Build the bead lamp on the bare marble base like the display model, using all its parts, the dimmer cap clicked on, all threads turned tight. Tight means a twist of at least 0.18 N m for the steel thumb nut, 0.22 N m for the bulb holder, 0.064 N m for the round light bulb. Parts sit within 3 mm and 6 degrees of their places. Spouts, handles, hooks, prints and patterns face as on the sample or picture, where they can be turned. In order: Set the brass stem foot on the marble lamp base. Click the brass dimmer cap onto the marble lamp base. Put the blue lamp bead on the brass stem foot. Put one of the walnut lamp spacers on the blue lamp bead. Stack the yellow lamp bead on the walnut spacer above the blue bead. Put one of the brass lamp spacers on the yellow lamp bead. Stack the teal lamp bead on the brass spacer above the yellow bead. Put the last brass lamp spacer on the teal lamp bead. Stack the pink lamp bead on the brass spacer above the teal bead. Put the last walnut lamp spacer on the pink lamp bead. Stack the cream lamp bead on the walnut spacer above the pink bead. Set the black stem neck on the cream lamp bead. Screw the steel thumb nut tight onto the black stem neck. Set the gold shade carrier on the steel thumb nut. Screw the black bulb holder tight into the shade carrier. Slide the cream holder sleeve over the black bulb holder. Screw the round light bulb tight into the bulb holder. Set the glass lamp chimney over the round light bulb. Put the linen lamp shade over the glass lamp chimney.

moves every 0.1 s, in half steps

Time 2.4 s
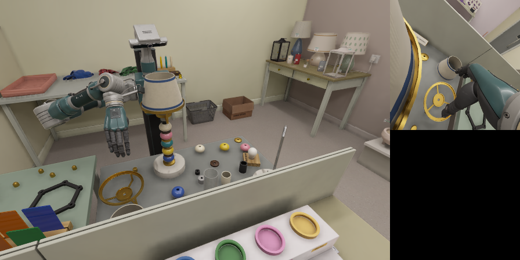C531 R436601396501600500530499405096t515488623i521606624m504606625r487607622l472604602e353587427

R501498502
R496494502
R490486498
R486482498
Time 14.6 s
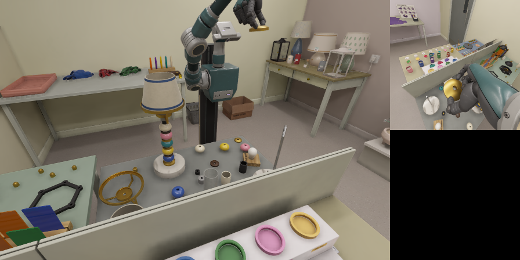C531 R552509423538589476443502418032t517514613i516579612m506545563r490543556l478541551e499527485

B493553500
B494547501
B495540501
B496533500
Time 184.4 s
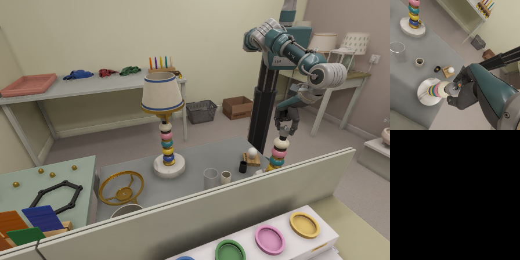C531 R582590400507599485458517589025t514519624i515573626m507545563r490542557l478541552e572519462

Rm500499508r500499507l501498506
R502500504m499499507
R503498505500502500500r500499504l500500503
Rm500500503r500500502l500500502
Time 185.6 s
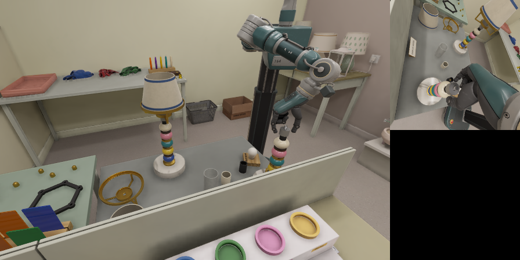C531 R581590399516599498402517512028t515517624i515577626m506543574r490540566l479539559e558515465

R504498498498382501500
R504498498500382500500
R504498498500382500500e435486532
R504498500500382500500
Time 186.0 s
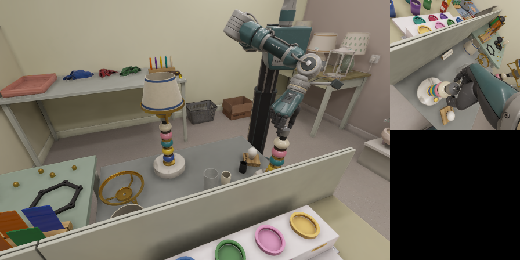C531 R582590399513599509420516442028t515517624i515577626m506543574r490540566l479539559e545511471

R505498502500382500500
R505500502500386500500e440514532
R505502502500390500500
R505500502500394500500
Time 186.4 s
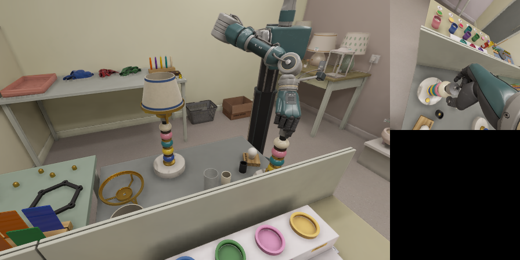C531 R582590399500599515497515401028t515517624i515577626m506543574r490540566l479539559e533513477

R504500503500402500500e464534518
R504498503499408498500
R504500503499410498500
R503500505500408500500
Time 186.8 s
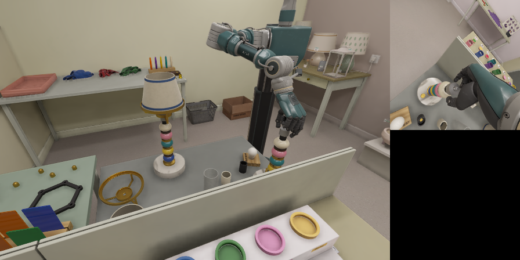C531 R582590399491599511559515420028t515517624i515577626m506543574r490540566l479539559e527521479

R503500505498406501500
R504500505498402501500
R503500505500398500500
R503500505500390500500
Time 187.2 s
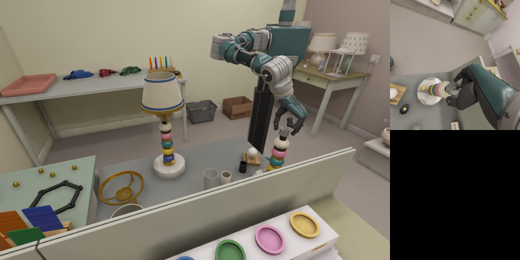C531 R582590399485599503593515468028t515517624i515577626m506543574r490540566l479539559e531531476

R503500505500384500500e574522455
R503500505500382500500
R501498506499380503500
R499498507499380503500
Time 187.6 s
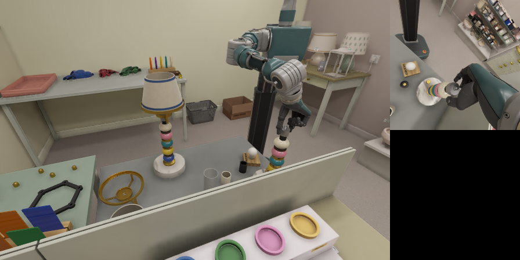C531 R582590400488599489581516556028t515517624i515577626m506543574r490540566l479539559e547534467

R498496505499380503500e611496463
R498498505499380503500
R497496504499382503500t500502500i501496499
R497498504500398504500t500508500i501490499
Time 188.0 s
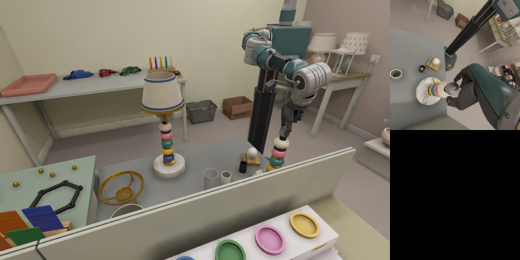C531 R582590400501599483513516598026t515518624i515575625m506543574r490540566l479539559e565534461

R497496504500420504500t500512500i500487500
R497498504499452503500t500511500i500489500
R499498503499480503500i500502500
Rt500504499i501494498m500500499r500500499e509492500
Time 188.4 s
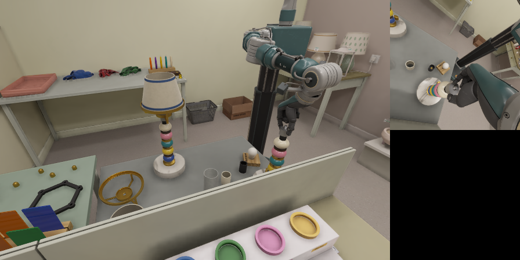C531 R582590400504599484483517597017t515524625i515570626m506543574r490540566l479539559e567533461

Rt501510497i502487496m500500497r500500497l500500498
Rt501515495i503481494l501500497
R500498504500504500500i503482495m500500497r500500497
R502498504500526500500t501517496i503482495m500500497r500500497l501501498
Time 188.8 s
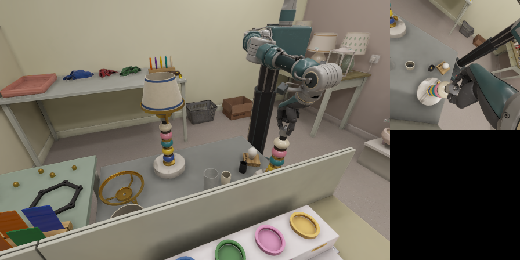C531 R582590400504599484484517597016t515525624i515568625m507543571r491540563l479539557e567532461

R502498504498554501500m500500497l501500498
R504498505498586501500m500500497r500500497l500500498
R504498505497608499500m500500497l500500498
R504498503499618498500t504516496m500500497r499500497l500500498e427500516
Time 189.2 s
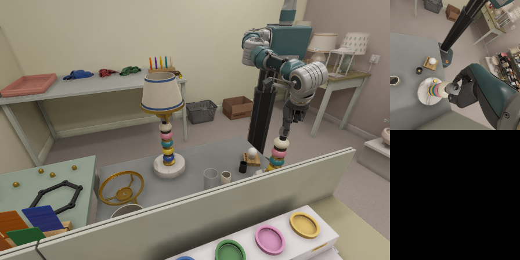C531 R582590400493599484547517587015t513525624i516568625m507543567r491540560l479540554e562535462

R504498503499620498500
R504498500500620500500m500500497r500501498l500501498
R504498500499620498500e403498539
R502498499497620499500
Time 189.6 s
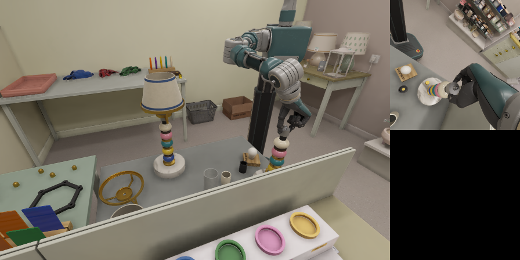C531 R582590399485599495596516522015t514525624i516568625m507544564r490541558l479541552e543534468

R502498499497620499500t504517495m500501499r499501499l500501499
R502498499497616499500e433476544
R502498499497610499500
R503498501498602501500t503516496m500501499r500501499e472448525
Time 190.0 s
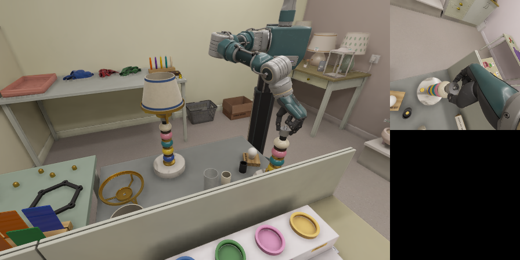C531 R582590399487599507582515445016t515525624i516568625m507544563r490542557l478542551e529529477

R501498502500596500500
R501498502500592500500
R501498502498592501500e512450501
R501498502498592501500
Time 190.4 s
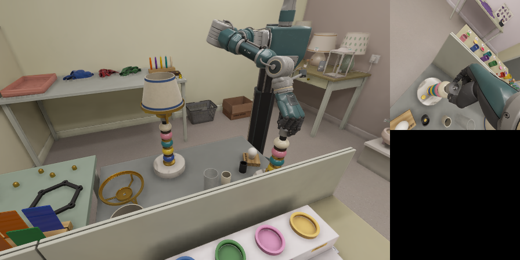C531 R582590399495599513532514406016t515525624i516568625m507545562r490542556l478542551e528518480

R501498502500596500500e524480486
R501498502500602500500
R499498503501608502500
R500498504501614502500e557484467
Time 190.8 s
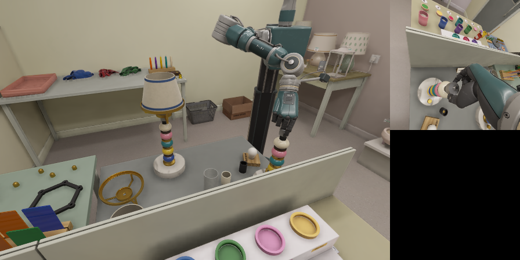C531 R582590399507599514461516409016t515525624i516568625m507545562r490542556l478542551e534514476

R500498504501618502500
R500498504501620502500t504517496
R500498504501620502500e575512461
R501498506501620502500
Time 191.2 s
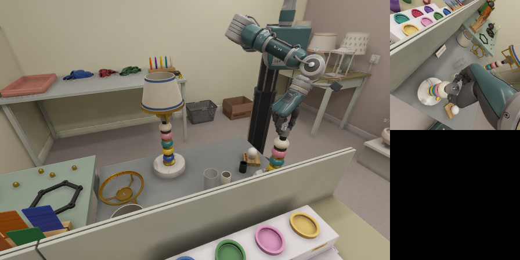C531 R581590399516599504406516469017t515524624i516567625m507545562r490542556l478542551e547514469

R503498505501620502500
R503498505503622501500e570538470
R503498505502622499500
R503498505500620500500
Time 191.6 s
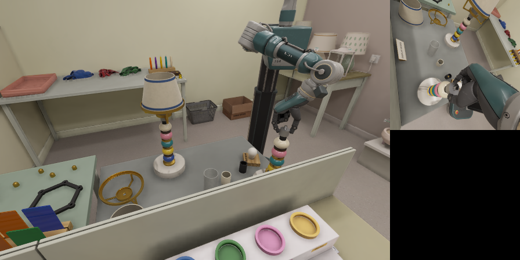C531 R581590400514599491416517551016t515525624i516568625m507545562r490542556l478542551e560520464

R503498505500608500500t503512497i501489497
R503498505502576499500t501503500i500497500e537528489
R503498505502544499500t500499500i500501500e529504495
R504500505500526500500t500498500e535484494
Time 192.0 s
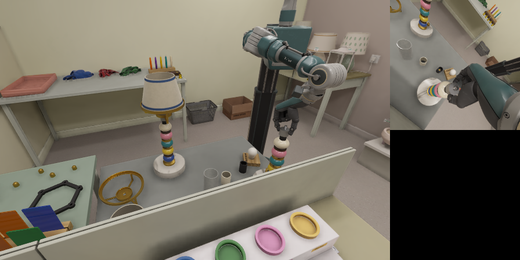C531 R581590400509599486450517585019t514523625i516569625m507545562r490542556l478542551e566525462

R504500505500524500500t500498500i500502500e546470498
R503498505500526500500t500498500i500502500e555468498
R501494502500520500500t501494500i500507500m500499503r500499502l500499501
R501496502499510498500i500506500m500499506r500497503l500498504e521500498
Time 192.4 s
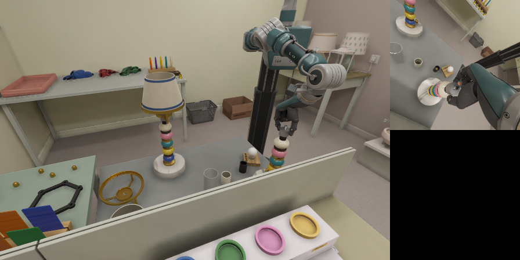C531 R582590399507599484463517591023t514520625i516572625m507545563r490542556l478541551e574519461

Rt501496500r500498506l500499503
Rt500499500m500500506r500499504l501499505
Rm500500506r500500503
Rr500500502l501499504
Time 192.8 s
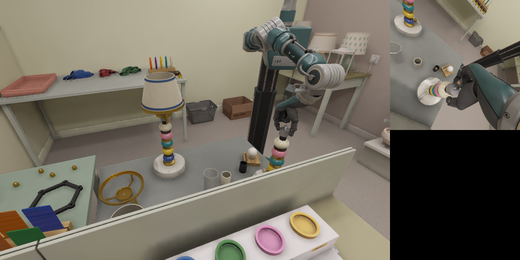C531 R581590399507598484464517592028t515517625i516576625m507544572r490540562l479540557e575518462

R503500505501494502500m500500503r500500502
R502500504501472502500r500500502e494504501
R502500504500444500500m500500501r500500502l500500501e475496503
R499500503500414500500r500500502l500500501e454492507
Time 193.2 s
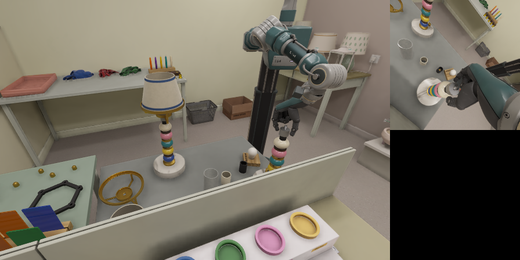C531 R581590400510599486447517583028t515517625i516576625m507544574r490540564l479539559e572517462

R498500501500392500500e437498508
R501496497498382501500e425500515
R503496496498380501500
R503496496498380501500
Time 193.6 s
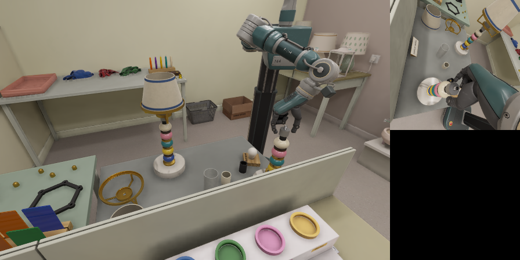C531 R581590400516599497403517518028t515517625i516576625m507544574r490540566l479539560e558515465

R504498498498380501500
R504500500500380500500
R504500500500380500500e435488532
R504498500500380500500
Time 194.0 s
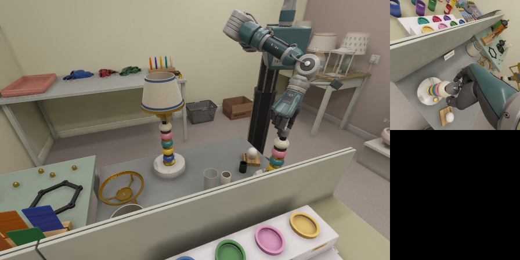C531 R582590399511599511430516430028t515517625i516576625m507544574r490540566l479539560e545511471

R504498500498382501500e436504534
R505500502500388500500
R505500502500392500500
R504500503500400500500e459530520
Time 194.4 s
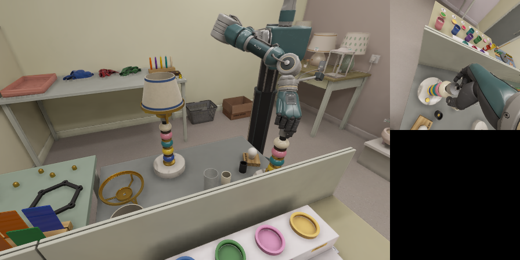C531 R582590399499599515502515401028t515517625i516576625m507544574r490540566l479539560e532513477

R501500502500406500500
R504498503500410500500
R504500503500412500500
R504500503500412500500
